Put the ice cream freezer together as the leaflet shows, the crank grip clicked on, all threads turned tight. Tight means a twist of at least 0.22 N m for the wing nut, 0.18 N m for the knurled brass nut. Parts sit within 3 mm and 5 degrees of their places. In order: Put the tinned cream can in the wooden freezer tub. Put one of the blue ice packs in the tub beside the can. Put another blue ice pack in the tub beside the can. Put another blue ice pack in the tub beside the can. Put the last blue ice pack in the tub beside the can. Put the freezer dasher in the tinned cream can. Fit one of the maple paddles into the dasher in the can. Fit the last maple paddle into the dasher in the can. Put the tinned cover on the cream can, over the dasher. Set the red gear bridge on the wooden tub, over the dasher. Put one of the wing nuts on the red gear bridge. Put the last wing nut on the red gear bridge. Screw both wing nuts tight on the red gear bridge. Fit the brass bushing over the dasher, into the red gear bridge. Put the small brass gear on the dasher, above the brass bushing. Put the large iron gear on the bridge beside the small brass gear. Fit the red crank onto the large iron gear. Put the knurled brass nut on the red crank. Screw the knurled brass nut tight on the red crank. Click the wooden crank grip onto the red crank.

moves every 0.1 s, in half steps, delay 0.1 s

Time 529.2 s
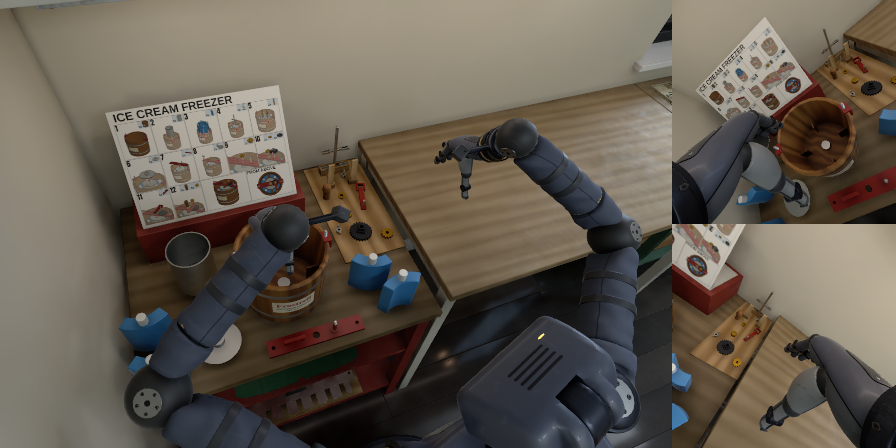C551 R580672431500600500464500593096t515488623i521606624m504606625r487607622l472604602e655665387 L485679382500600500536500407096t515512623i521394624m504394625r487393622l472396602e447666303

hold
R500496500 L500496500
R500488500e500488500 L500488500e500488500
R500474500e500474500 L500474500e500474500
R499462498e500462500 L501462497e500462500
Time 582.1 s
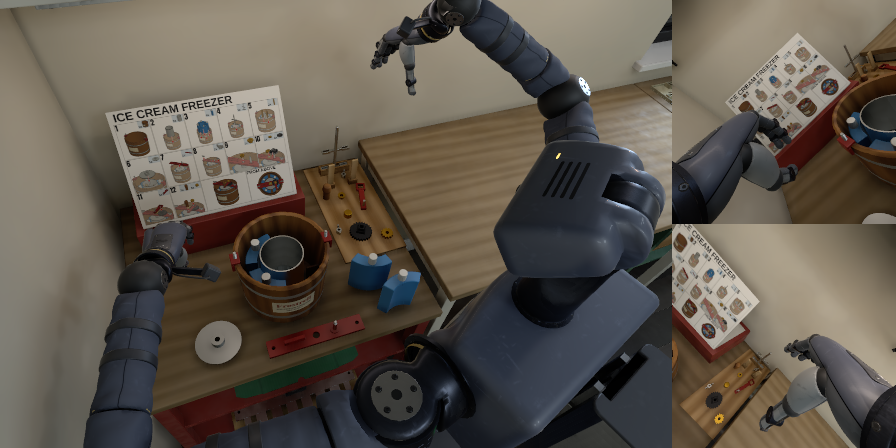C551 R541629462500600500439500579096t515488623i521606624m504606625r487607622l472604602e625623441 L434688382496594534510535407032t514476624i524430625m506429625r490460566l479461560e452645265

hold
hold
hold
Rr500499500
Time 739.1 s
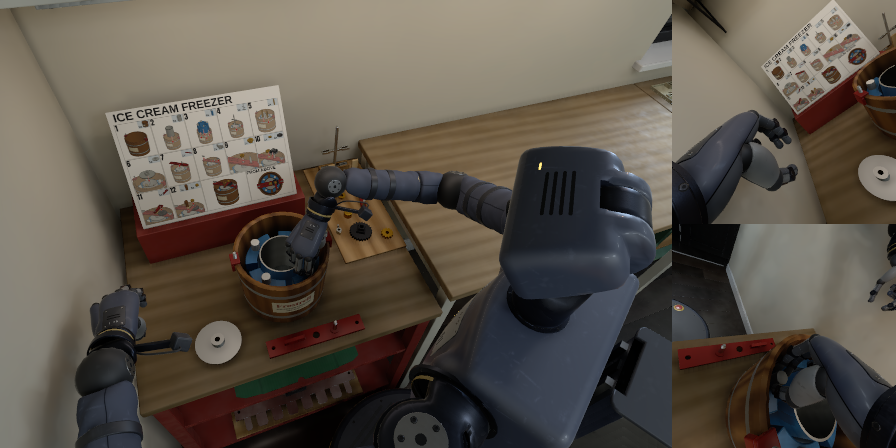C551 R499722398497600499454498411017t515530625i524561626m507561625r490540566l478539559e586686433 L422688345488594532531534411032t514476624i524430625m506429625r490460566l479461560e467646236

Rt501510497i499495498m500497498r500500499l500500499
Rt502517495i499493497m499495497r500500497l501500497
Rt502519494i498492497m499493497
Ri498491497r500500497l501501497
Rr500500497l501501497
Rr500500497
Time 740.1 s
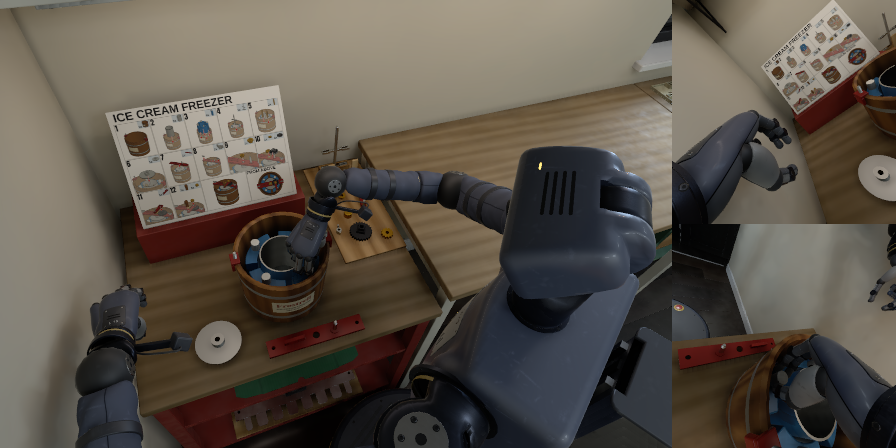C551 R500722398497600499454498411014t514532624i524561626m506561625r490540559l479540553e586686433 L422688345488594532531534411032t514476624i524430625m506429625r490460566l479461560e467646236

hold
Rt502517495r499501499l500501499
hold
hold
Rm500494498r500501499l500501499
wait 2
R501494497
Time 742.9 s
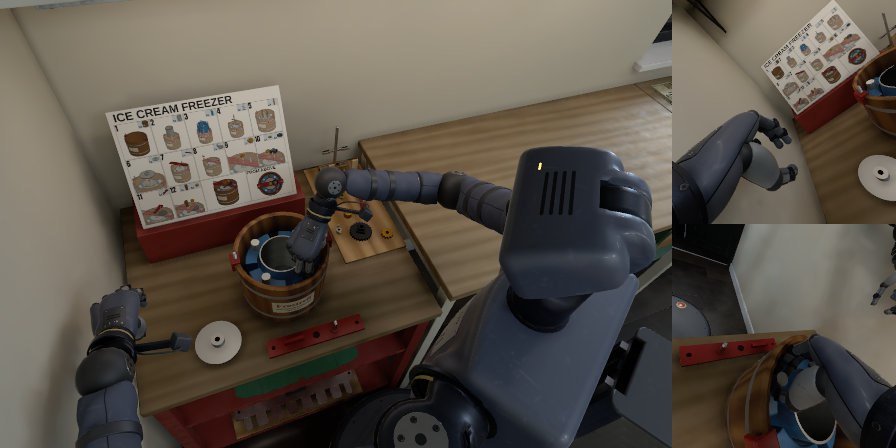C551 R500722398496600501457499410022t514527624i524564625m506564625r490542556l478542551e586686433 L422688345488594532531534411032t514476624i524430625m506429625r490460566l479461560e467646236

Ri500505500r500499504
Rt502498500r500499508l501498506
Rl500499503
Rt500501500
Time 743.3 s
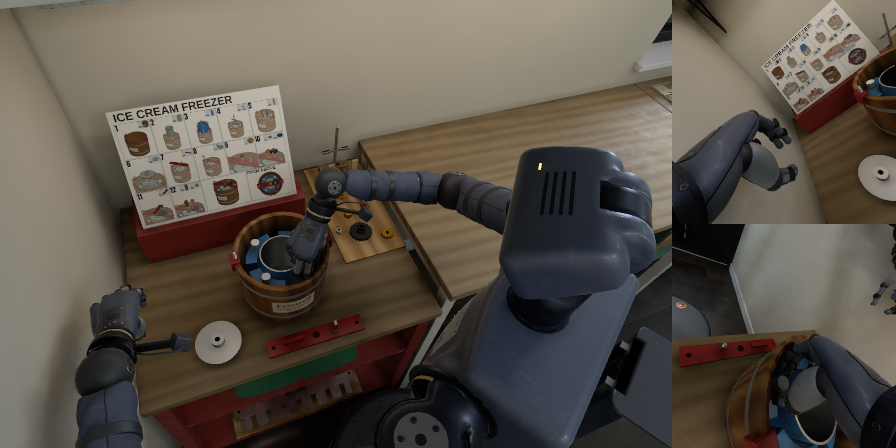C551 R500722397496600501457499410032t515523624i524570625m506569625r490540562l479540555e585686433 L422688345488594532531534411032t514476624i524430625m506429625r490460566l479461560e467646235

Rr500500502l500500502
hold
Rt500502500r500500501
R500496500l500500502
R500482500
R500464500l501500501
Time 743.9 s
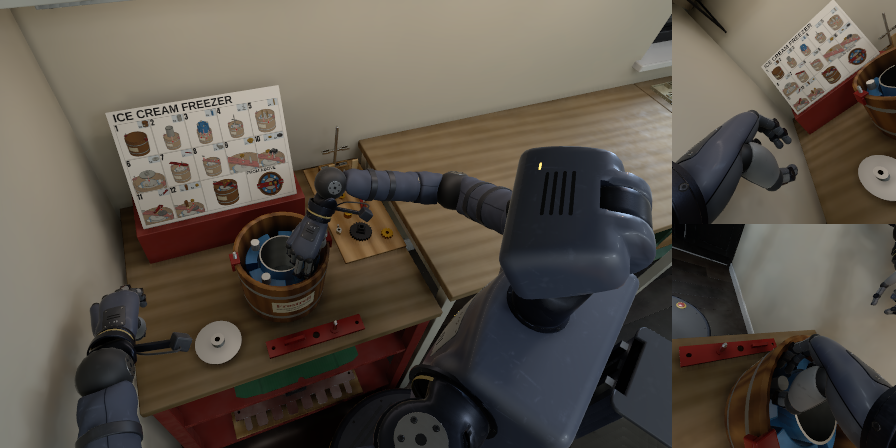C551 R500722397496600501457499410031t515523625i524570625m506569625r490541566l478539558e585686433 L422688345488594532531534411032t514476624i524430625m506429625r490460566l479461560e467646236

R500450500t500502500
R500446500
R502452499
R500460500t500499500
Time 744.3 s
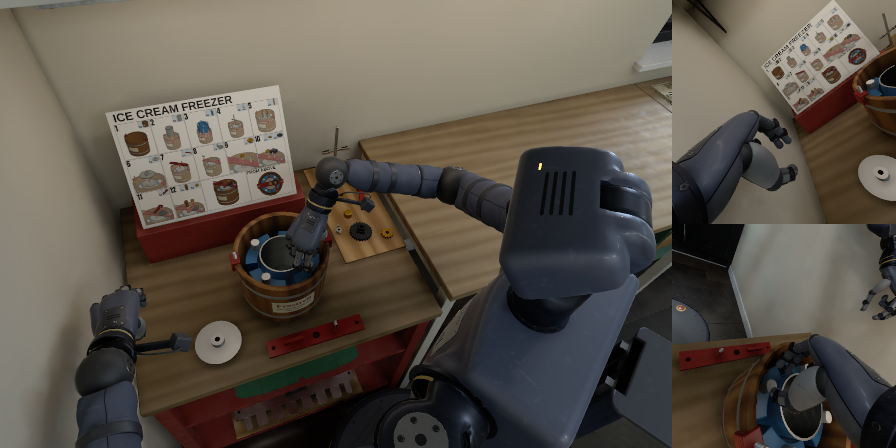C551 R500711397495600501457499410029t515525625i524570625m506569625r490541566l479539559e584682435 L422688345488594532531534411032t514476624i524430625m506429625r490460566l479461560e467646236

R500478500
hold
hold
hold
R500498500
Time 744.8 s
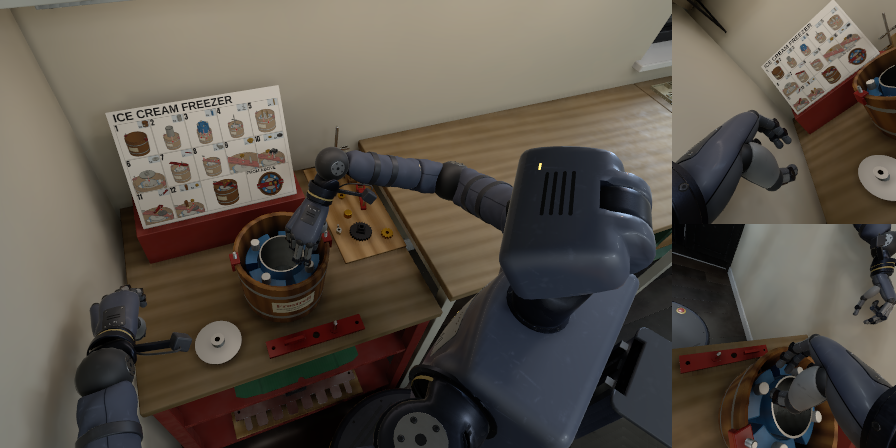C551 R500707397495600501457499410030t515524625i524570625m506569625r490541566l479539559e583681436 L422688345488594532531534411032t514476624i524430625m506429625r490460566l479461560e467646236

R500494500
hold
hold
hold
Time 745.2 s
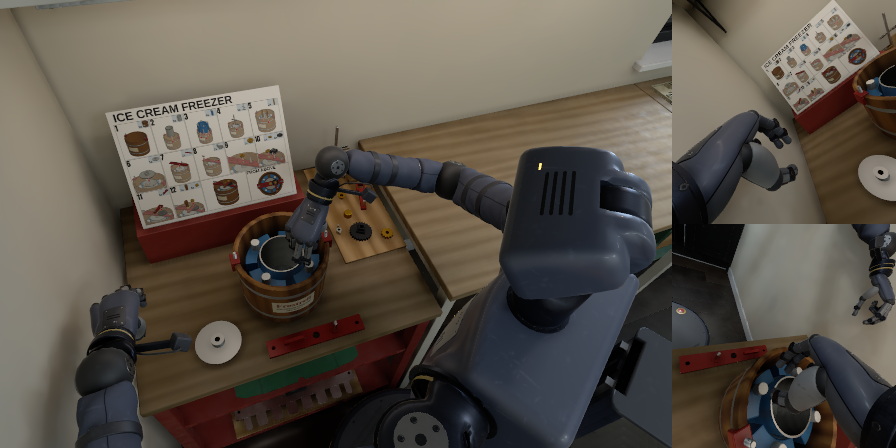C551 R499706397496600501457499410030t515524625i524570625m506569625r490541566l479539559e583680436 L422688345488594532531534411032t514476624i524430625m506429625r490460566l479461560e467646236

Ri499502500
Rt499492501i498510502m500493496
Rt500479502i496523502m499479478
Rt500469500i494530499m500477463
Rt501472497i494525496m501486460
Ri495513496
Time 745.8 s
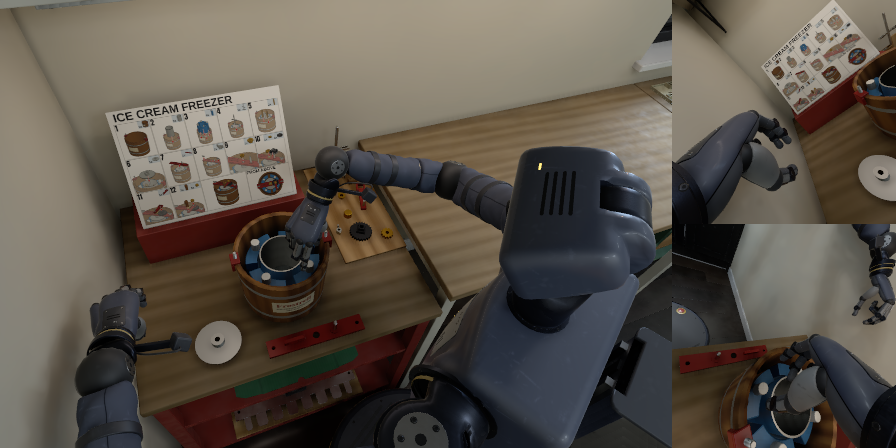C551 R499706397496600501457499410051t515505626i520592628m505549603r490541566l479539559e583680436 L422688345488594532531534411032t514476624i524430625m506429625r490460566l479461560e467646236

Rt500492498m500498489
Rm500498494
hold
hold
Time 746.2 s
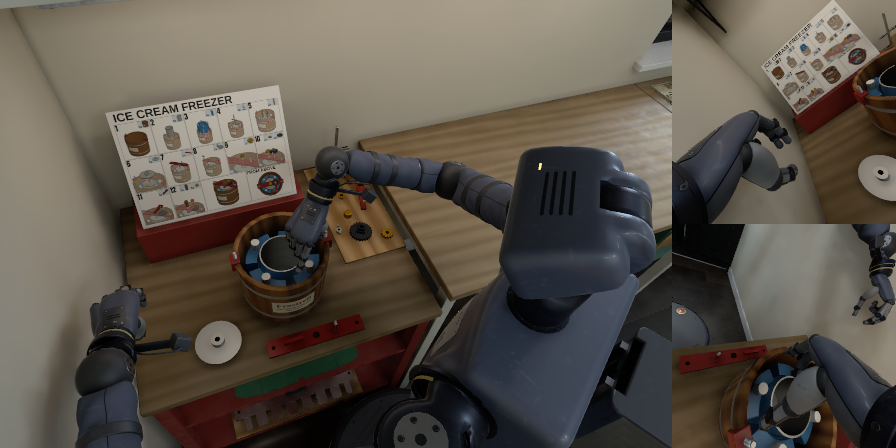C551 R499706397496600501457499410070t515487623i515601625m506544577r490541566l479539559e583680436 L422688345488594532531534411032t514476624i524430625m506429625r490460566l479461560e467646236

R503484522498510501500t500508501i500493500
R507470546498522501500t500512501i500489500
R509468564498526501500t500514501
R510476575498528501500t500513500i500490499
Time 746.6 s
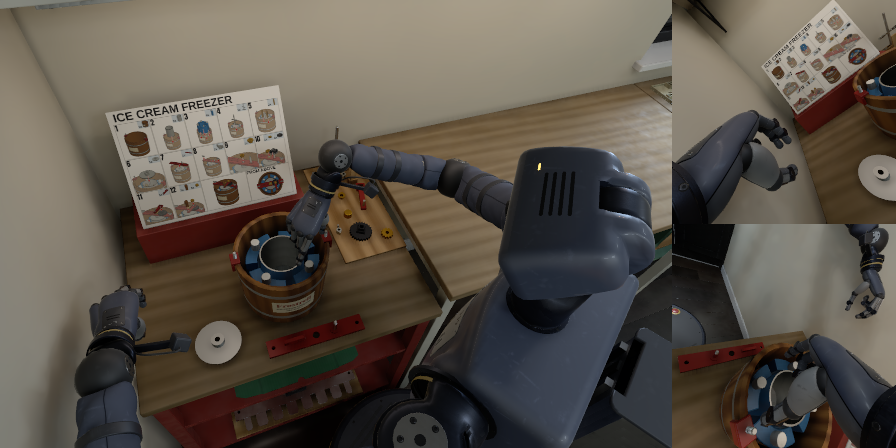C551 R500703402495600500450498414059t515495624i515594626m506543574r490541566l479539559e585679437 L422688345488594532531534411032t514476624i524430625m506429625r490460566l479461560e467646236

R509484577498532501500t500513500i500488500
R510492573498536501500t500513500i500487500
R511498576498536501500t500512500i500487500e545488514
R512498585499538503500t500511500i500488500
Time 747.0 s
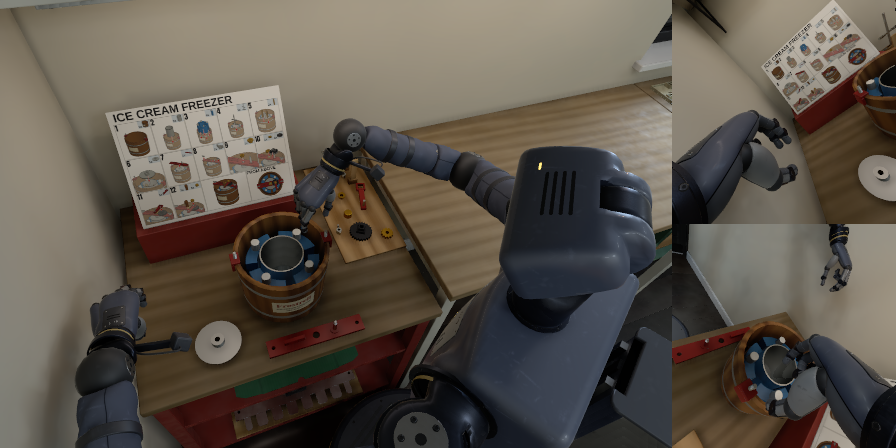C551 R502700418495600500431496428036t515511624i515580625m506543574r490541566l479539559e594676441 L422688345488594532531534411032t514476624i524430625m506429625r490460566l479461560e467646236

R511498589497538503500t500509500i500489500
R511500589497536503500t500509500i500496500
R512502591498536501500t500505500i500498500
R512500591500538500500t500502499i500495499m500501499
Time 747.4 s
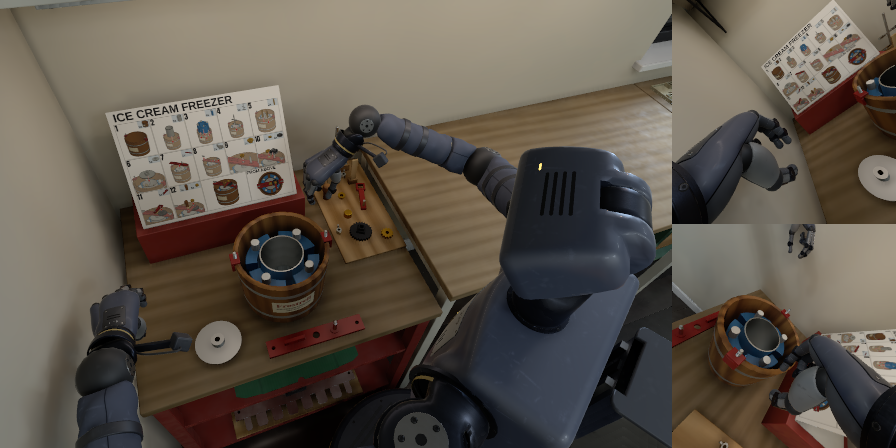C551 R505699437493600499414493450018t515523624i516567625m506543574r490541566l479539559e602674443 L422688345488594532531534411032t514476624i524430625m506429625r490460566l479461560e467646236

R511500589499538503500t500501500i500497500m500501500
R512500591499538503500t500502500
R514500590499538503500t500509498i500494498m500500498r500500498l500500499
R512500591501538502500t499500500i499500500m500500501r500499500l500499500
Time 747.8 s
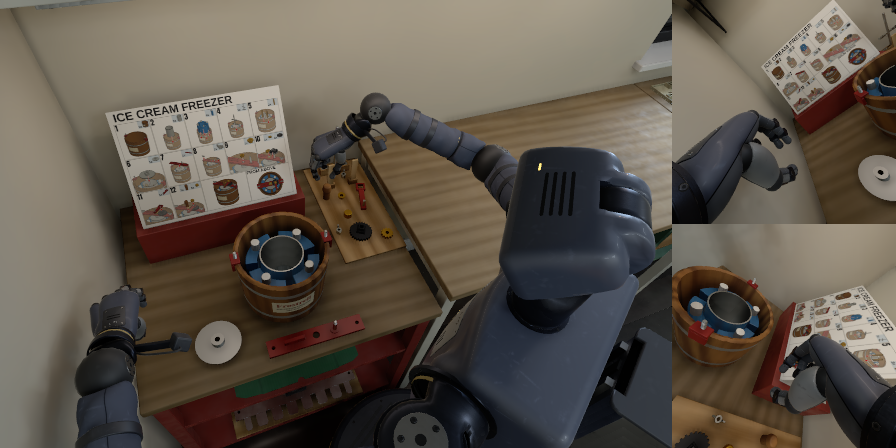C551 R507700459492600500402492480013t515526624i516565625m506544574r490541566l479539559e608672444 L422688345488594532531534411032t514476624i524430625m506429625r490460566l479461560e467646235

R511502589501536502500t500504499i500495499m500500499r500500499
R511500589501536502500t500498501i500503501m500500501r500500501l500500501
R511498589501538504500t500503500i500497500
R511498589501538504500t500498501i499504501m500500501e497486505
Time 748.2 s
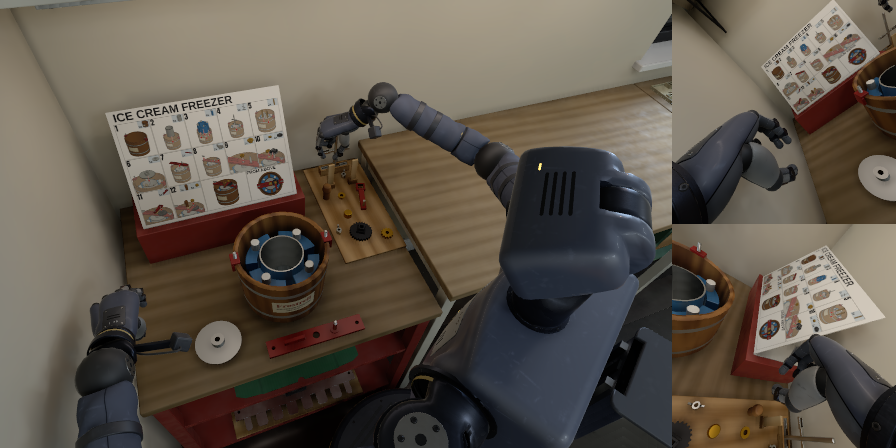C551 R510700476491600501400491503008t515530623i516562625m506544573r490540565l479539559e608671444 L422688345488594532531534411032t514476624i524430625m506429625r490460566l479461560e467646235

R512500591501538502500
R512500591501538502500
R511500589501538504500i500501500
R511500589501538504500
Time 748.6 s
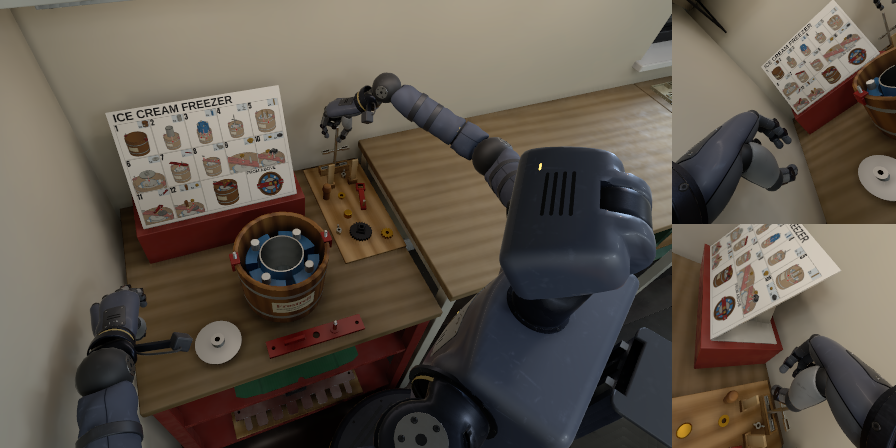C551 R512700496490599504406489531011t515528624i515565625m506544574r490540566l479539560e605669445 L422688345488594532531534411032t514476624i524430625m506429625r490460566l479461560e467646235

R511500589501538502500
R509502583501536502500
R507512565503526501500
R505520540503516501500
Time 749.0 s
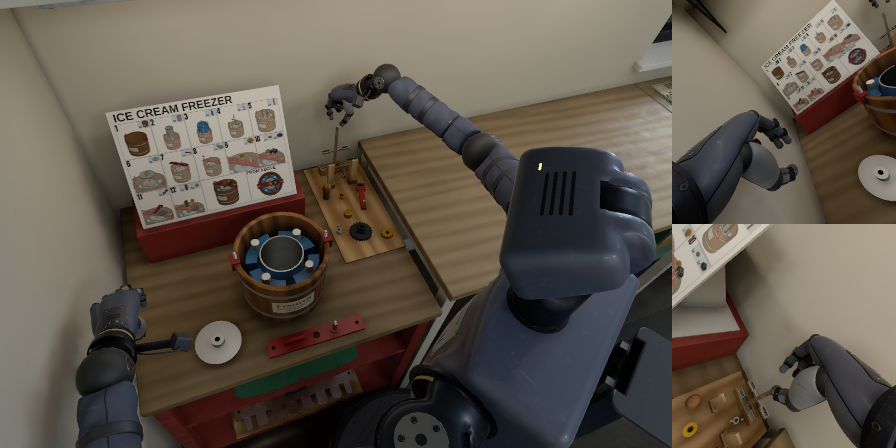C551 R515700517489599507420487558011t515528624i515565625m506544574r490540566l479539560e596665446 L422688345488594532531534411032t514476624i524430625m506429625r490460566l479461560e467646235

R502516518502508499500
hold
hold
R499500498
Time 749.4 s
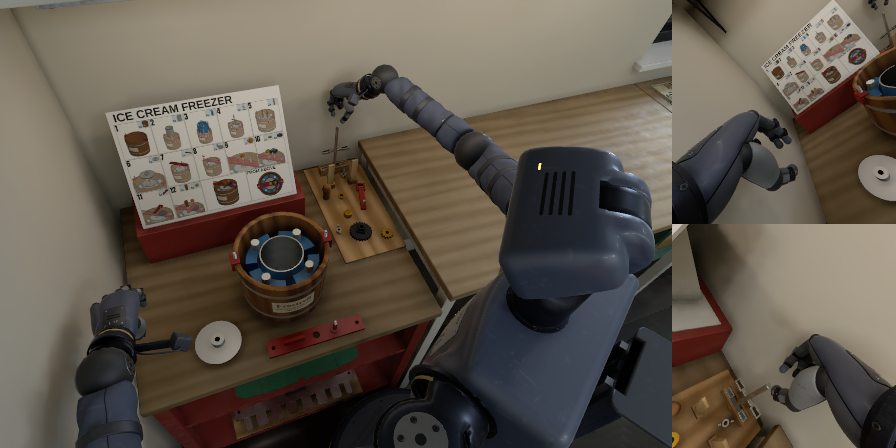C551 R516703521490599508423487562011t515528624i515565625m506544574r490540566l479539560e594665445 L422688345488594532531534411032t514476624i524430625m506429625r490460566l479461560e467646235

R500504500
R500516500501502502500
R499528498
R501534497
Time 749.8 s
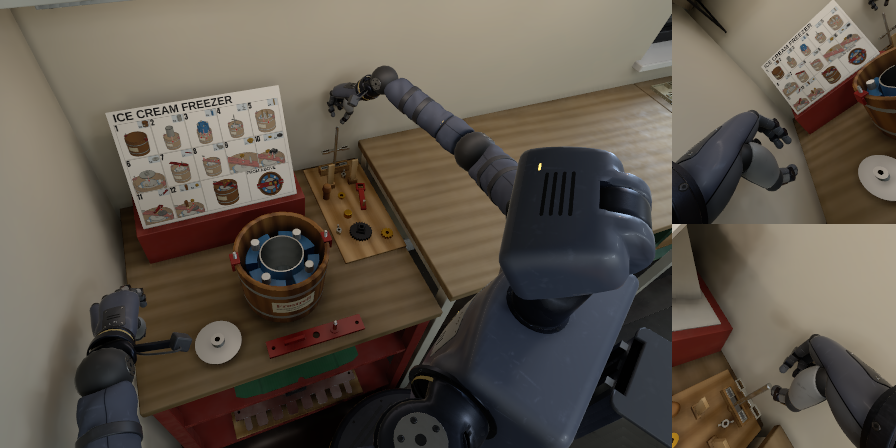C551 R516705521489599509424486563011t515528624i515565625m506544574r490540566l479539560e595667445 L422688345488594532531534411032t514476624i524430625m506429625r490460566l479461560e467646236

R501534497
R500534500
R500528500
R500516500
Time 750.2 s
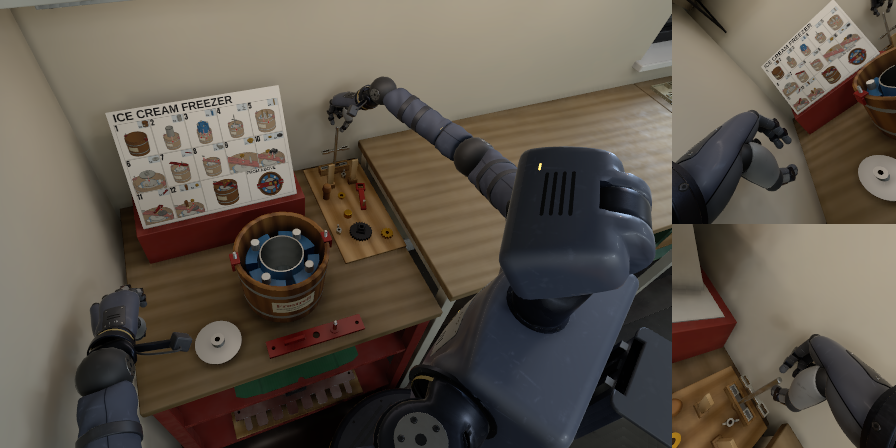C551 R516712520489599509424486563011t515528624i515565625m506544574r490540566l479539560e594669444 L422688345488594532531534411032t514476624i524430625m506429625r490460566l479461560e467646236

hold
hold
Rt500505500i500496500
Ri500495500
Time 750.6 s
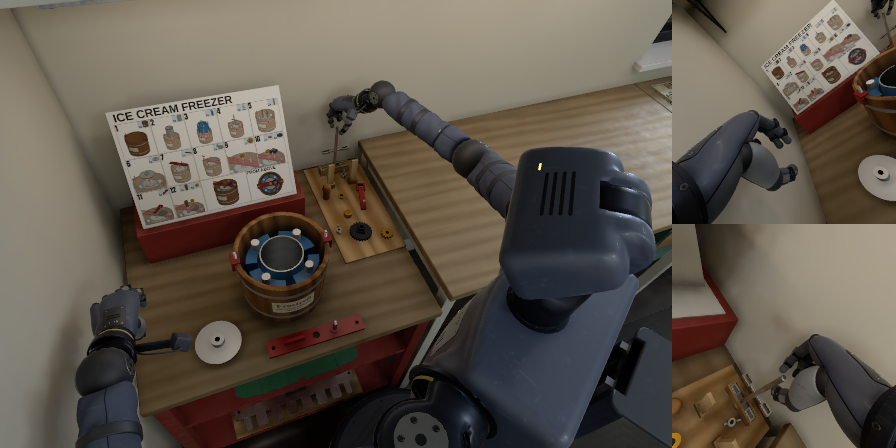C551 R516714520489599509424486563010t515529624i515564625m506544574r490540566l479539560e594670444 L422688345488594532531534411032t514476624i524430625m506429625r490460566l479461560e467646236

Rt500505500i500495500
Rt500505500i501495500
Rt500504500i501495500
Rt500504500i501495500
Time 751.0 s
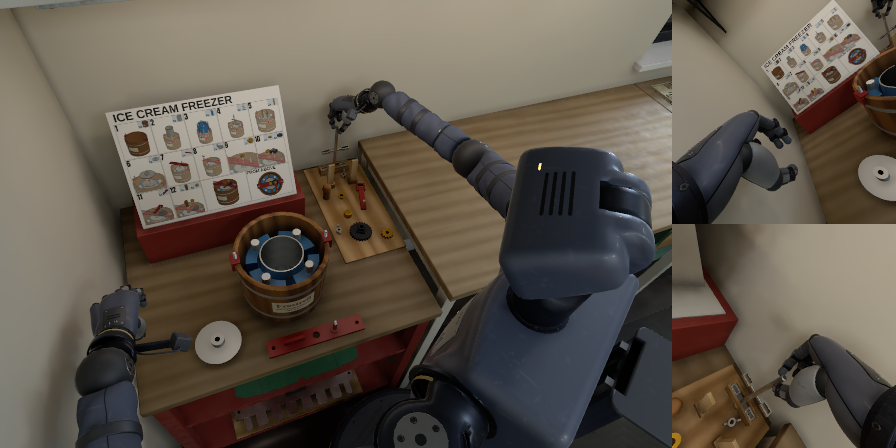C551 R516714520489599509424486563002t515534624i516559626m506544574r490540566l479539560e594670444 L422688345488594532531534411032t514476624i524430625m506429625r490460566l479461560e467646236

Rt500501500i500498500
Rt500505498i500495498m500500499r500500499l500500499
R500502500t501510496i501491496m500500497r500500497l500500497
Rt501511496i502490496l501500497
Rt501511496i502490496m500500497r500500497
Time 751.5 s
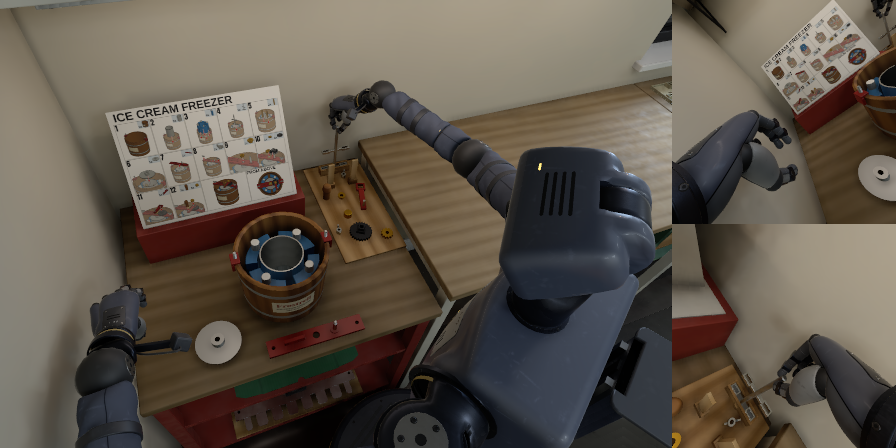C551 R516714521489599509424486563000t515536624i516556625m506544573r490540565l479539559e594670444 L422688345488594532531534411032t514476624i524430625m506429625r490460566l479461560e467646236

Rt501508498i501492498m500500497r500500497l501501498
Rt500503499i500497499m500500497l500500498
Rt499497502i499502502m500500504r500500504l500500503
Rt500500501i500499501
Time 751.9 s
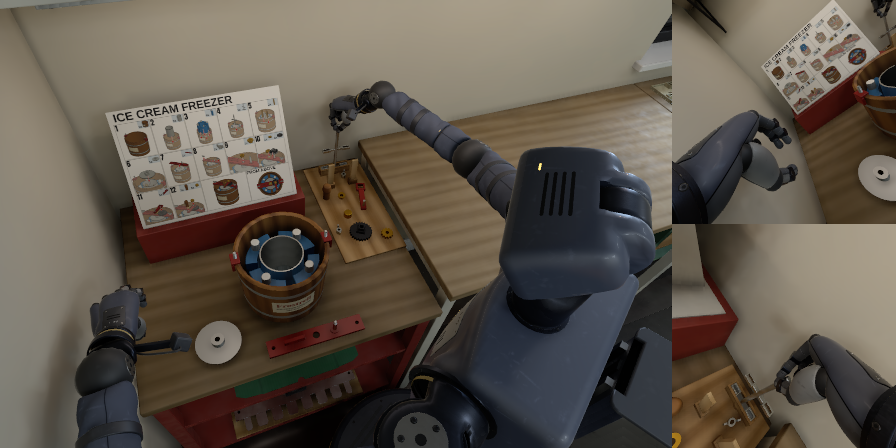C551 R516714520489599509424486563000t515540623i517552624m506544569r490540561l479540555e594670444 L422688345488594532531534411032t514476624i524430625m506429625r490460566l479461560e467646236

Rt500501501
Rt500504501
Rt500503500
Rt500505498i501494498
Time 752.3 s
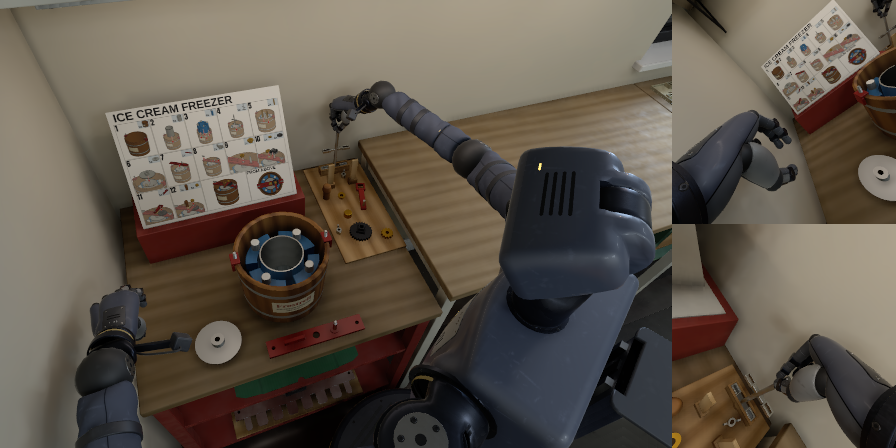C551 R516714520489599509424486563000t515540625i516553626m506544574r490540566l479539559e594670444 L422688345488594532531534411032t514476624i524430625m506429625r490460566l479461560e467646236

Rt501507497i502491497m500500497r500500497l500500498
Rt500505498i501492498
Rm500500497l500500497
Rt501506498m500500497r500500497
Rt501505498i501494498m500500497
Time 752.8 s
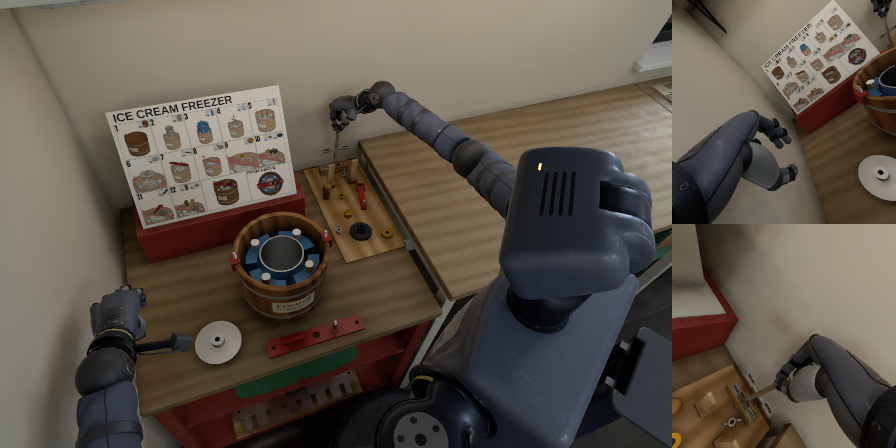C551 R516714520489599509424486563000t515540624i517551625m506544570r491540562l479539556e594670444 L422688345488594532531534411032t514476624i524430625m506429625r490460566l479461560e467646236

Rt500502499i500499499m500500499r500500499
Rt500494500i499508500m500500503r500500502l500500502
Rt500489500i498514500m500500505l500500503
Rm500500502
Rm500500502r500500502l500500502
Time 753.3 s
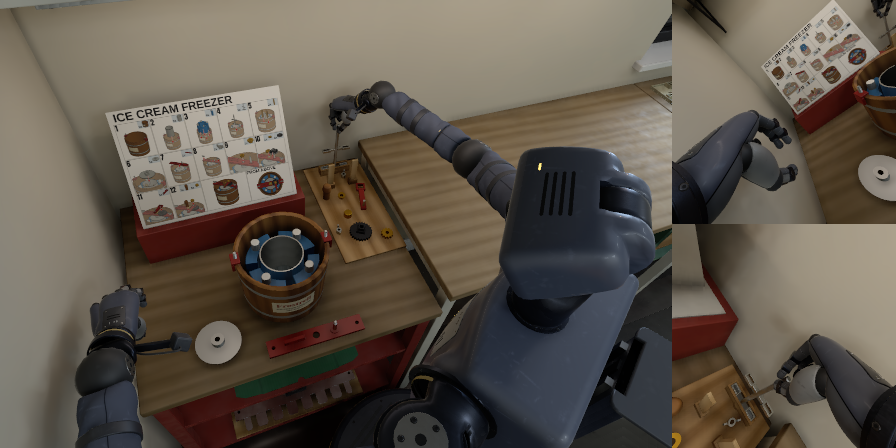C551 R516714520489599509424486563000t515535624i516557625m506544572r491540563l479539558e594670444 L422688345488594532531534411032t514476624i524430625m506429625r490460566l479461560e467646236

hold
Ri500502500r500500502
hold
hold
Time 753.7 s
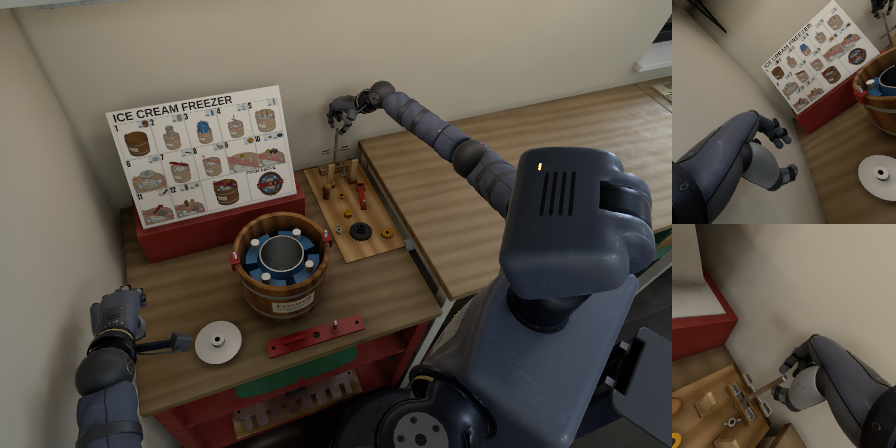C551 R516714520489599509424486563011t515529624i515565625m506544574r491540565l478539559e594670444 L422688345488594532531534411032t514476624i524430625m506429625r490460566l479461560e467646236

hold
hold
hold
hold
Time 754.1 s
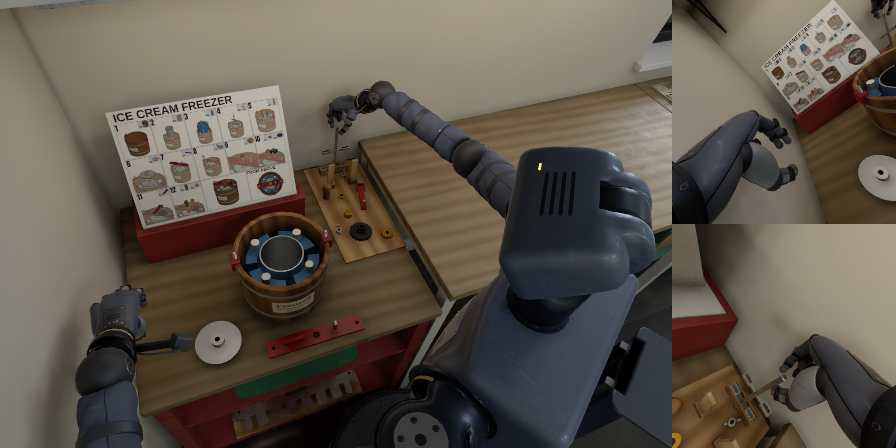C551 R516714520489599509424486563011t515529624i515565625m506544574r491540566l478539559e594670444 L422688345488594532531534411032t514476624i524430625m506429625r490460566l479461560e467646236

R500496500
R500484500
R502472499
R502464499
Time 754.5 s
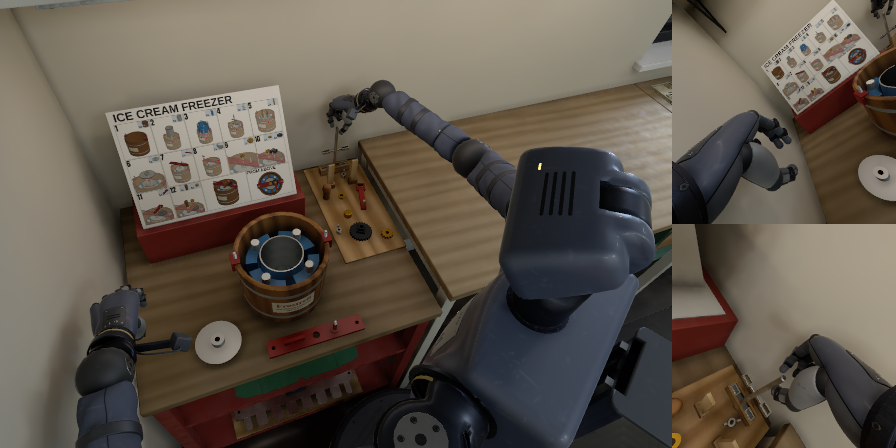C551 R516713520489599509424486563011t515529624i515565625m506544574r491540566l478539559e594669444 L422688345488594532531534411032t514476624i524430625m506429625r490460566l479461560e467646236

R500460500
R500462500
R500470500
R500484500
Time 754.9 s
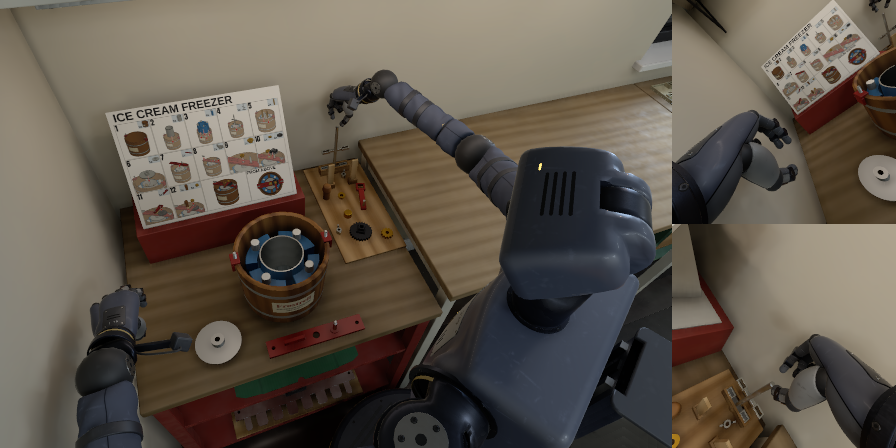C551 R516704520489599509424486563011t515529624i515565625m506544574r491540566l478539559e595666445 L422688345488594532531534411032t514476624i524430625m506429625r490460566l479461560e467646236

hold
R500498500
hold
hold
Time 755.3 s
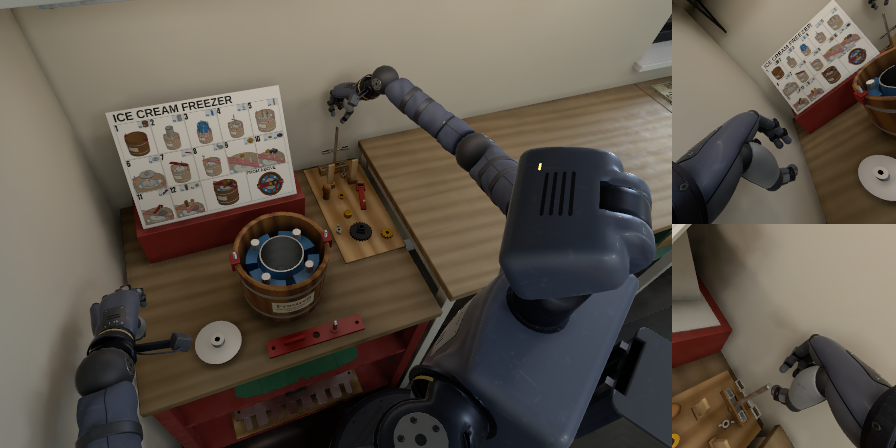C551 R516703520489599509424486563011t515529624i515565625m506544574r491540566l478539559e595666445 L422688345488594532531534411032t514476624i524430625m506429625r490460566l479461560e467646236

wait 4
R498500501
hold
hold
hold
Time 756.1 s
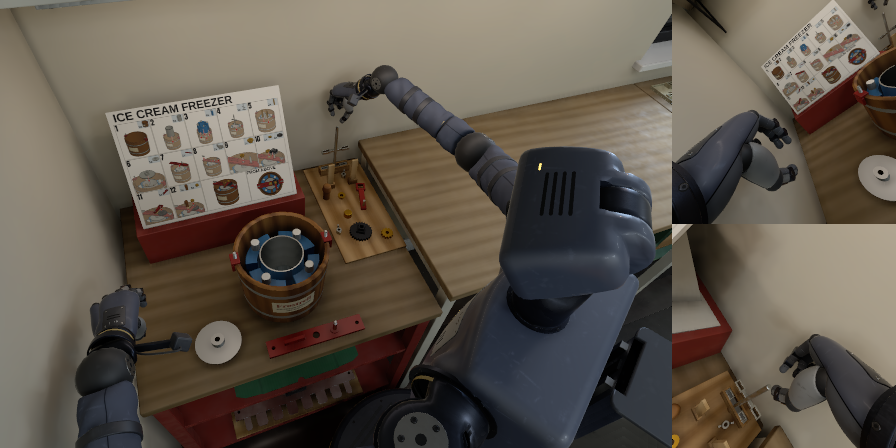C551 R515703521489599509424486563011t515529624i515565625m506544574r491540566l478539559e595666445 L422688345488594532531534411032t514476624i524430625m506429625r490460566l479461560e467646236

R503516501
R503532501
R502538499
R502536499
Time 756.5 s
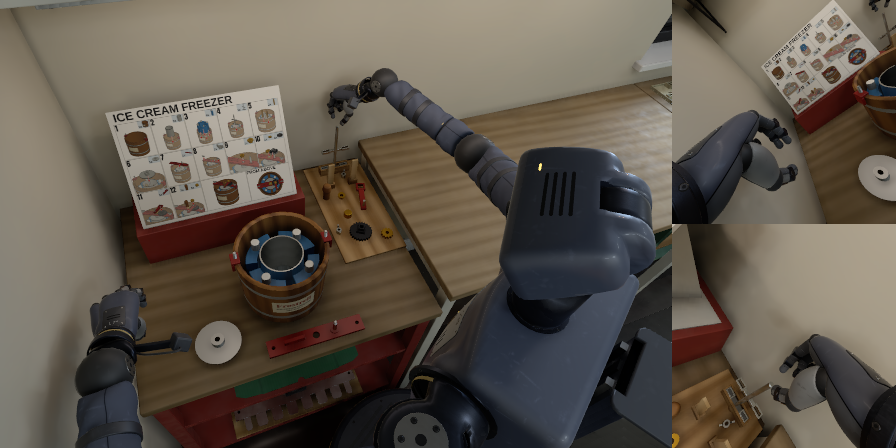C551 R516707521489599509424486563011t515529624i515565625m506544574r491540566l478539559e594668444 L422688345488594532531534411032t514476624i524430625m506429625r490460566l479461560e467646236

R502534499
R500528500
R500516500
hold
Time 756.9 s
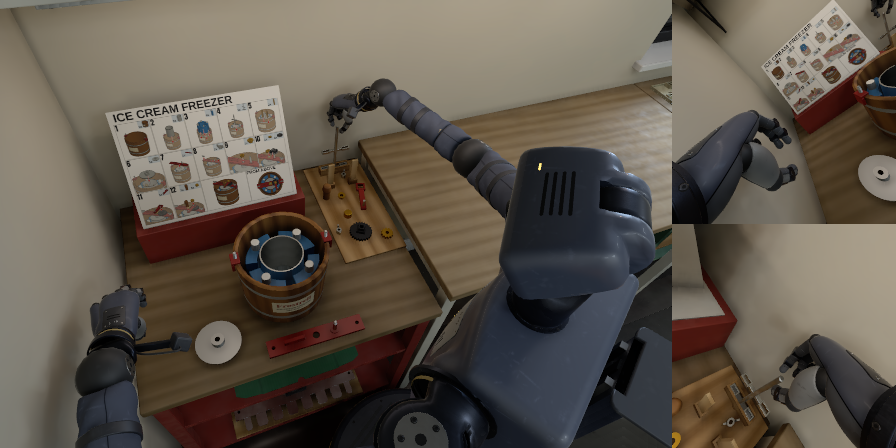C551 R516713521489599509424486563011t515529624i515565625m506544574r491540566l478539559e594670444 L422688345488594532531534411032t514476624i524430625m506429625r490460566l479461560e467646236

hold
Rt500504500i500496500
Rt500505500
R500500500t500505500i500495500
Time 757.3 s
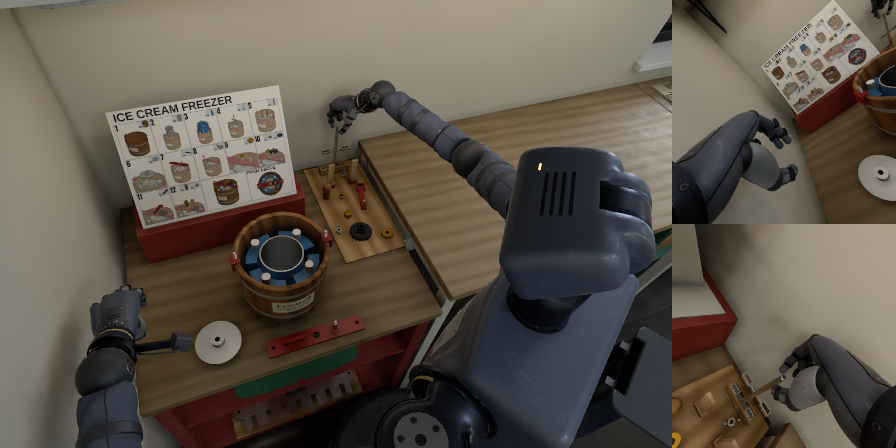C551 R516714521489599509424486563009t515530624i515563625m506544574r491540566l478539559e594670444 L422688345488594532531534411032t514476624i524430625m506429625r490460566l479461560e467646236

Rt500504500i500495500
Rt500504500i501495500
Rt500504500i501495500
Rt500502500i501495500
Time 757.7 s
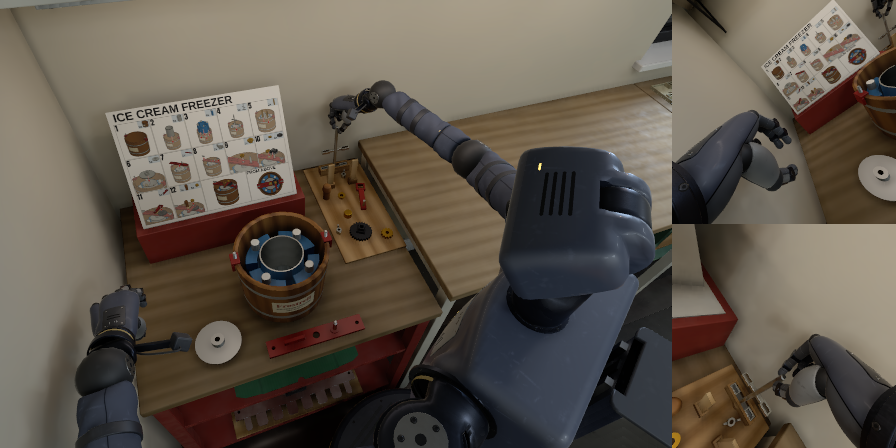C551 R516714521489599509424486563001t515535625i516558626m506544574r491540566l478539559e594670444 L422688345488594532531534411032t514476624i524430625m506429625r490460566l479461560e467646236

Rt500503499i500496499
Rt501508497i501492497m500500498r499500498l501500498
Rt502513495i502489495m500500497r500500497
Rt501512496m500500497l501500497
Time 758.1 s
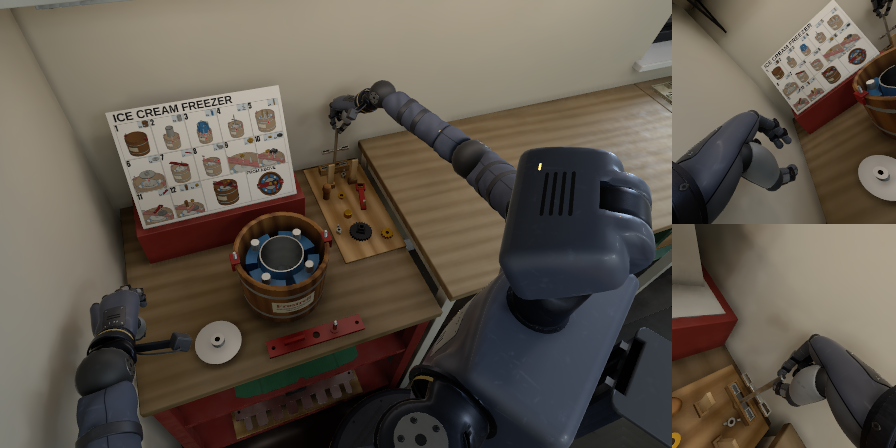C551 R516714521489599509424486563000t515536624i516556626m506544573r490540565l479539559e594670444 L422688345488594532531534411032t514476624i524430625m506429625r490460566l479461560e467646236

Rt501513496i502488496m500500497r500500497
Rm500500497r500500497l500500498
Rm500500497l500500498
Rt501512496m500500497r500500497l500500498
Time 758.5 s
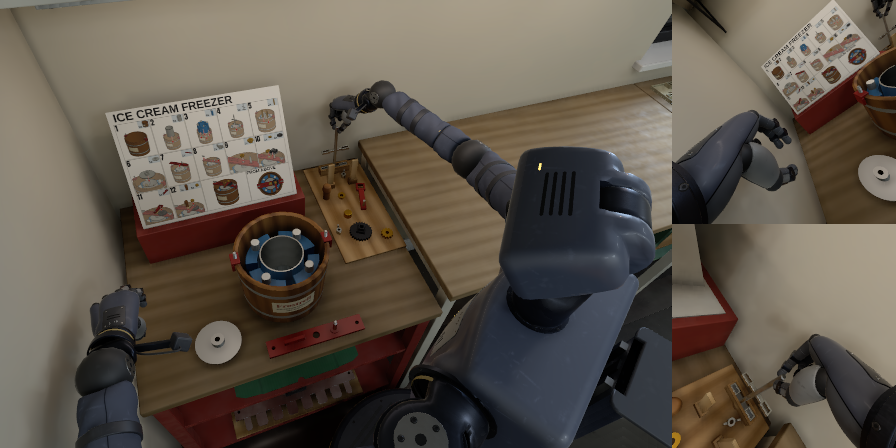C551 R516714521489599509424486563000t515537624i516556626m506544569r490540561l479539556e594670444 L422688345488594532531534411032t514476624i524430625m506429625r490460566l479461560e467646236

hold
Rm500500497r500501497l500501498
hold
hold
Rt502512496m500501497r499501499l500501498
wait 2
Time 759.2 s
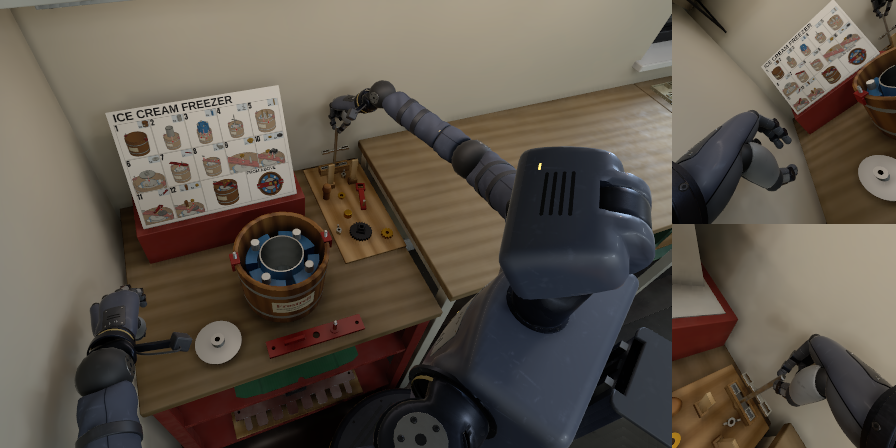C551 R516714521489599509424486563000t515537624i516556626m506545564r490541557l478541552e594670444 L422688345488594532531534411032t514476624i524430625m506429625r490460566l479461560e467646236

R500480500r500501499l500501499e506484506
R500458500e507478508
R501444497500500500500e509480508
R498442488e511484507
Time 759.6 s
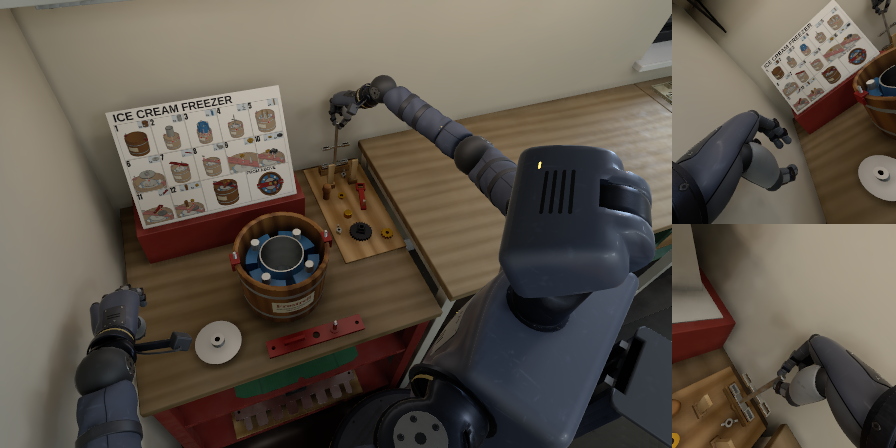C551 R516709521489599509424486563000t515537624i516556626m506545562r490542556l478542551e595668444 L422688345488594532531534411032t514476624i524430625m506429625r490460566l479461560e467645236

R490442465500504500500e525492506
R483442443500510500500e534496506
R478442423500512500500
R478438415500512500500
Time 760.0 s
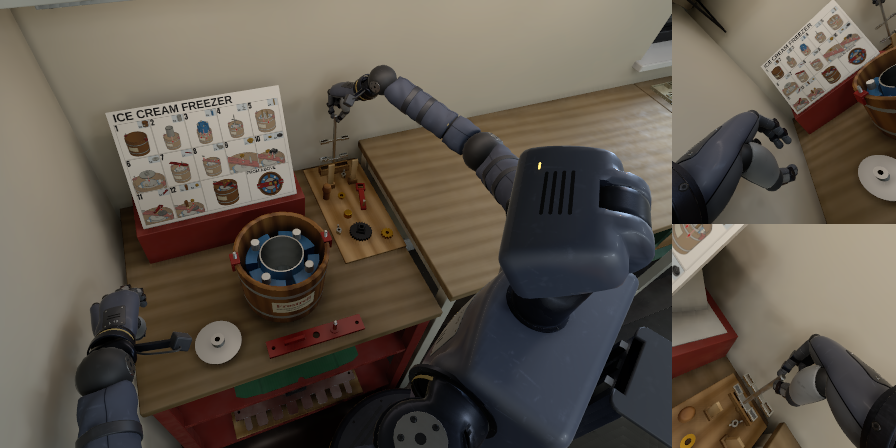C551 R512695510490599510427486567000t515537624i516556626m506545562r490542556l478542551e601666446 L422688345488594532531534411032t514476624i524430625m506429625r490460566l479461560e467646236

R475438413498514501500
R474438412498514501500
R472438412497514499500
R473438414499512498500
